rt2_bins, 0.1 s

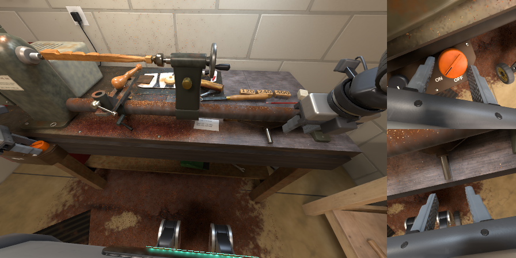R 369 -259 965, 34 -1 -94, 0 -100 1, 45. L 346 625 816, 28 -20 -94, -57 -82 0, 54. Camera 118 6 1226, 66 5 -75, 7 -100 0

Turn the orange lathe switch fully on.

0 128 128 128 128 128 128 151 127 129 130 128 128 128 131
